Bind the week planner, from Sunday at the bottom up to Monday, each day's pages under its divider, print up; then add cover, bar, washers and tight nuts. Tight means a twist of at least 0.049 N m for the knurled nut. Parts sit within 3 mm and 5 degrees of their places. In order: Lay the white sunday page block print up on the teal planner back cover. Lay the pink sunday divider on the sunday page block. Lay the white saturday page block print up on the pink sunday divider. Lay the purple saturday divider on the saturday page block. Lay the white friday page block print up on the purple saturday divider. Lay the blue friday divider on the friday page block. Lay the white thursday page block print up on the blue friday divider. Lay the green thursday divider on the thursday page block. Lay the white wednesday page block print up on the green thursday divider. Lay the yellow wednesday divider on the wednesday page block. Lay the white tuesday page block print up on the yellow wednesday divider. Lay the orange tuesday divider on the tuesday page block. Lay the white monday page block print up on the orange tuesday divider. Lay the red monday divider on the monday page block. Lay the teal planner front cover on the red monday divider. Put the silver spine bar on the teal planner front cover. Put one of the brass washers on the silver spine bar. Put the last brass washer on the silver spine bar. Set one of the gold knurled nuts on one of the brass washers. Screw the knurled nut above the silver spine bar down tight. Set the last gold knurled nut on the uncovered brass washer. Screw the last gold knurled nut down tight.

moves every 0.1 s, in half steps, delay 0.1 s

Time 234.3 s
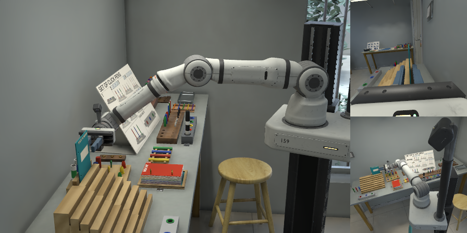C519 R434642585488500401401501512020e521594648

R500498500500500500492
hold
hold
R500500500500500500495
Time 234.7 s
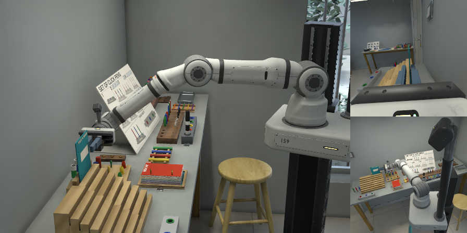C519 R434642585488500401401501512012e521594648

hold
R500500500500500500497
hold
hold
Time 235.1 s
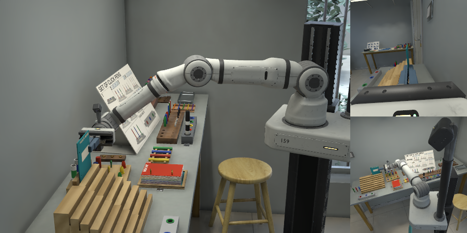C519 R434642585488500401401501512002e521594648

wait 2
R500490500
R500478500
R500462502
R502454502
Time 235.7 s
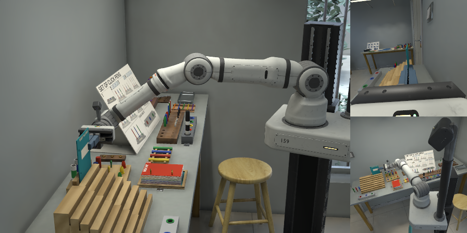C519 R434639585488500401401501512002e521592648

R504458499
R506472499
R502486500
R500494500
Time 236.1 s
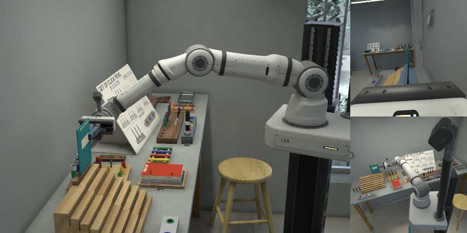C519 R435631585488500401401501512002e522585648

hold
hold
R511498502
R521498503501500496500
R529502512503500487500
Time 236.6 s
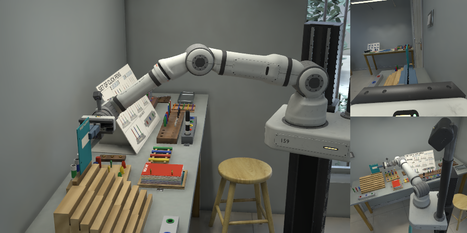C519 R435631585488500401401501512002e523583648

R534508521503500479500
R534516531504500472500
R533520538505498468500
R532522540506500464500
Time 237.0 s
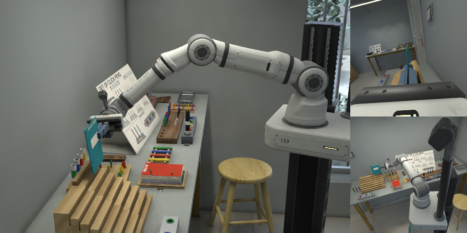C519 R442633589488504401402515513002e525575650

R532522540506500464500
R534524541506500464500
R535524543506502464500
R535524543504502464500
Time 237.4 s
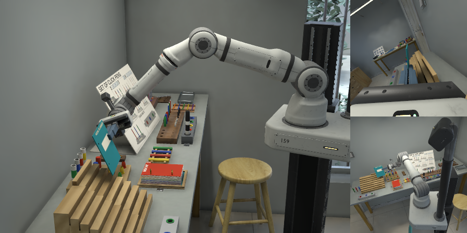C519 R449638598490511401409540514002e526570655

R535522545504502464500
R535524545504502464500
R537524547504504464500
R540526548504506464500
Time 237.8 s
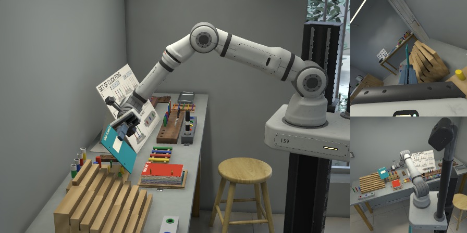C519 R457643607491517402424562518002e528567660

R540526550504506464500
R541524552504506464500
R541524554502506465500
R546526557500508465500
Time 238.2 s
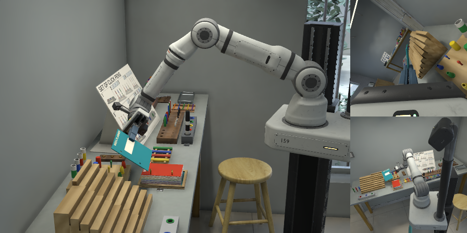C519 R465648618492522403444580523002e530564667

R546526559500510465500
R547526561501510467500
R549526561501510467500
R549528563500510465500
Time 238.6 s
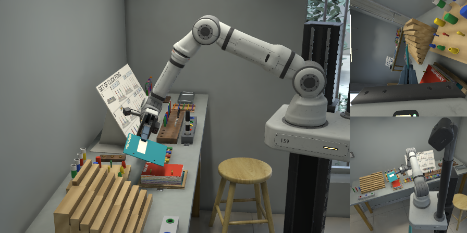C519 R475654631491525404468591526002e532562675

R547526561498510466500
R541524554497510470500
R535520545499510476500
R526512531500506484500
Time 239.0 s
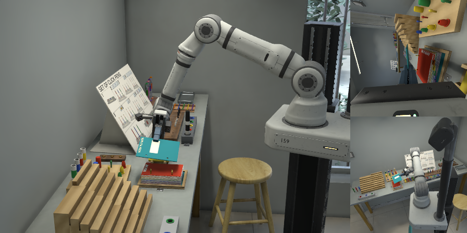C519 R485660644490526404493596527002e534563685

R517506519500504490500
R506504509
hold
hold
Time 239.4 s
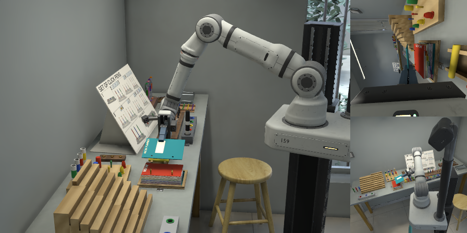C519 R489662649488527404503596527002e536563689

hold
R500502490
R499504480
R499510467
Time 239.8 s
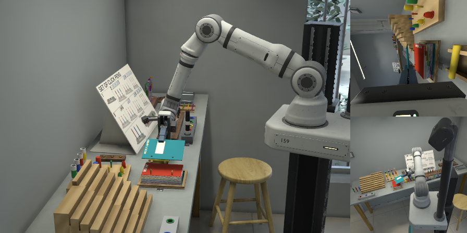C519 R489662647488527404503596527002e535563688

R499512459
R497514460
R498514466
R499514480
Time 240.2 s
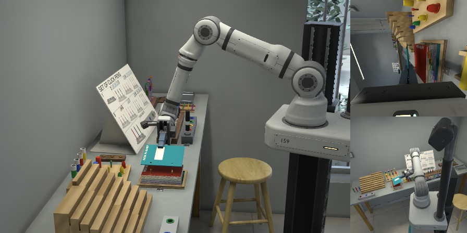C519 R488665639488527404503596527002e533564684

R500516490
R500516498
R500514500
R500512500
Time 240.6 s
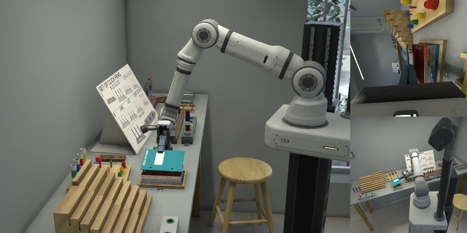C519 R488668637489526404503596526002e532567682

R500514498502498500500
R500514498
R500510500502500500500
hold
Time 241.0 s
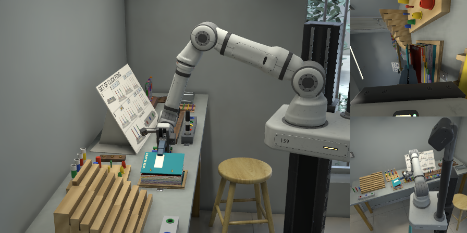C519 R488671637489527404503596527002e531569682

hold
hold
R500500500500500500518
hold
hold
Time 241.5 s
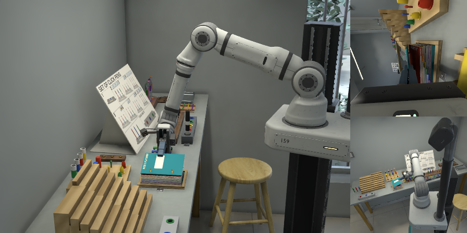C519 R488671637489527404503596527002e531570682

hold
hold
hold
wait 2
R501500512
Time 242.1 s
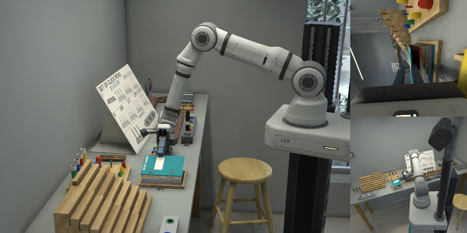C519 R488671637489527404503596527020e531570682

R504498526
R505494542
R507488548504498499500
R506474534513492495500
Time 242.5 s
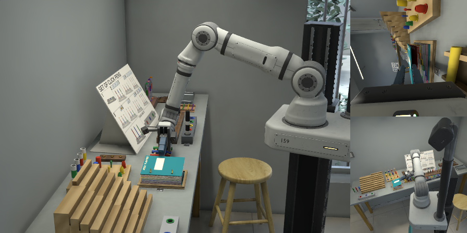C519 R489671643489527404503596527020e532570685

R505458513524488488500
R508452500532486487500
R510454498534486488500
R512460497534486488500
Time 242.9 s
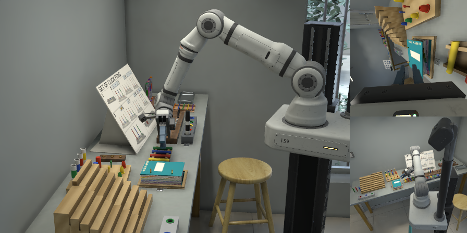C519 R491662646500545411507589545020e536558684

R517468492534488488508
R522474487534490488500
R523480484534490488500
R525484484537490490500
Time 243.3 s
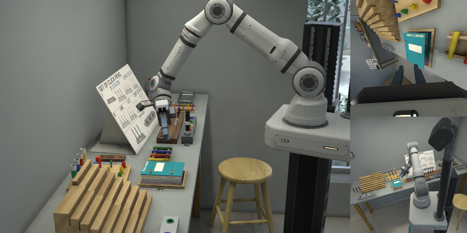C519 R494656645512566425510574567028e542544675

R525484484537490492500
R527480484536492496500
R525480484536494498500
R527480482537494500500
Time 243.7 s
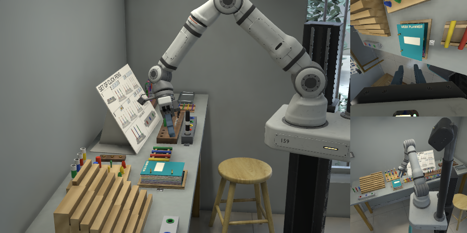C519 R500652641519582447508553585028e549534665

R525480482538492504500
R525478482537492508500
R524474480535494510500
R526472480534494515500
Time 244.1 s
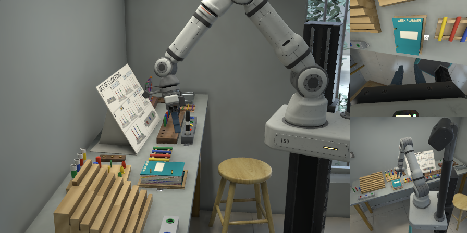C519 R505647637518594472502528596028e558525655

R526474478533494517500
R522474479527494518500
R518476481521496518500
R513484487513496513500
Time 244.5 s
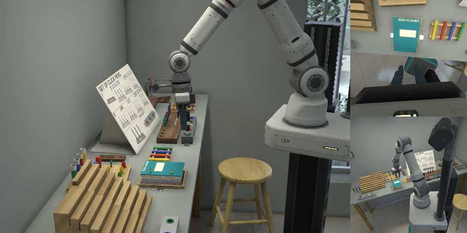C519 R510642632506600494496506600028e570517647

R508490492508498508500
R503496495
R502500500500500502500
hold
